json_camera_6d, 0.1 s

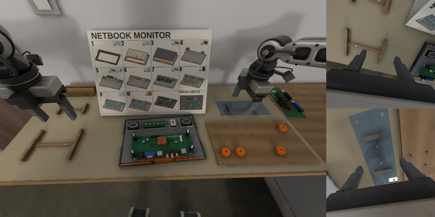R 308 -23 511, 0 68 73, 3 73 -68, 92. L -305 23 376, 0 68 73, 100 -6 6, 70. Base. Head 4 47. Camera 1255, 0 -68 -73
{"right": {"position": [0.308, -0.023, 0.511], "rotation": [1.000, -0.021, 0.020, 0.029, 0.731, -0.681], "gripper": 0.092}, "left": {"position": [-0.305, 0.023, 0.376], "rotation": [-0.083, -0.730, 0.679, 0.997, -0.060, 0.057], "gripper": 0.070}, "base": [0.000, 0.000, 0.000], "head": [0.066, 0.821]}

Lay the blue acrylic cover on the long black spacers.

{"right": {"position": [0.307, -0.014, 0.521], "rotation": [1.000, -0.020, 0.020, 0.028, 0.732, -0.681], "gripper": 0.092}, "left": {"position": [-0.305, 0.023, 0.376], "rotation": [-0.083, -0.730, 0.679, 0.997, -0.060, 0.057], "gripper": 0.070}, "base": [0.000, 0.000, 0.000], "head": [0.066, 0.821]}
